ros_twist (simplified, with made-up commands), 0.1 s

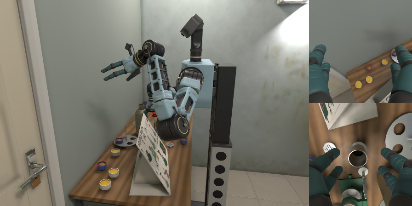R 321 -106 180, 2 14 -99, 100 -8 1, 68, tips 19 -42 131, 19 42 131, -19 42 131, -19 -42 131. L 395 301 547, 81 -31 -50, -44 -89 -16, 112, tips 19 66 131, 19 -66 131, -19 -66 131, -19 66 131. Base. Camera 61 1180 684, 18 -94 -28, -98 -18 -1

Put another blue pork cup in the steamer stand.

right_twist: {linear: {x: -0.189, y: 0.120, z: -0.049}, angular: {x: -0.04, y: 0.00, z: -0.06}}
right_gripper: {position: 0.068}
right_thumb: {thumb_x: 0.000, thumb_y: 0.000, thumb_z: 0.000}
right_index: {index_x: 0.000, index_y: 0.000, index_z: 0.000}
right_middle: {middle_x: 0.000, middle_y: 0.000, middle_z: 0.000}
right_ring: {ring_x: 0.000, ring_y: 0.000, ring_z: 0.000}
left_twist: {linear: {x: 0.001, y: 0.004, z: -0.001}, angular: {x: 0.00, y: 0.00, z: 0.00}}
left_gripper: {position: 0.112}
left_thumb: {thumb_x: 0.000, thumb_y: 0.000, thumb_z: 0.000}
left_index: {index_x: 0.000, index_y: 0.000, index_z: 0.000}
left_middle: {middle_x: 0.000, middle_y: 0.000, middle_z: 0.000}
left_ring: {ring_x: 0.000, ring_y: 0.000, ring_z: 0.000}
cmd_vel: {linear: {x: 0.000, y: 0.000}, angular: {z: 0.00}}
